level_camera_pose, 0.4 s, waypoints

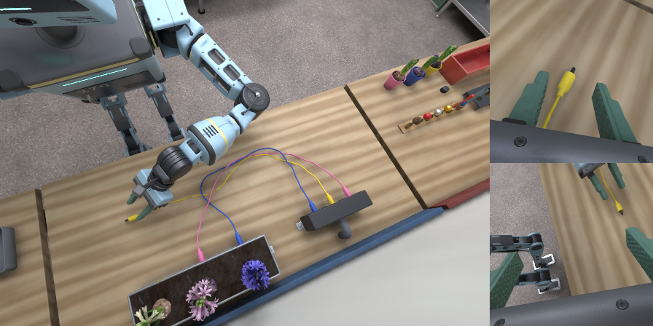R -542 453 131, 71 67 22, 27 3 -96, 110. L -288 683 87, -64 58 -51, -63 0 78, 48. Base. Camera 1562, 5 94 33, 100 -6 0
R365613283571567522527503404110 L428671272436558449437500578048 B500500500

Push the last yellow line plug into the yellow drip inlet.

L427672271437558448436500577048
